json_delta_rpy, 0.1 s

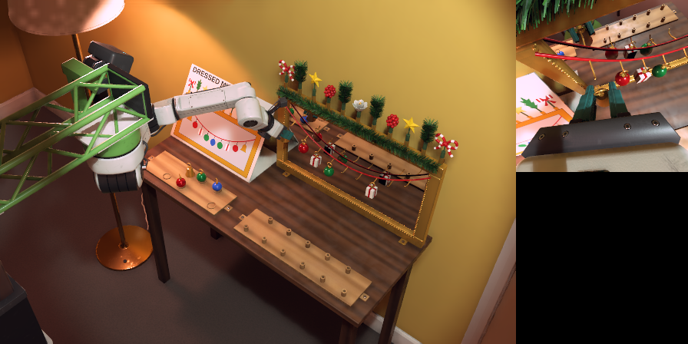R 970 -35 248, 69 -12 -71, -17 -98 0, 26. Base. Camera -277 -994 1545, 55 48 -69, 66 -76 0

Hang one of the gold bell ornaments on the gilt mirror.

{"arm": {"position": {"x": 0.3, "y": -0.1, "z": -0.1}, "grip": 0.19}}
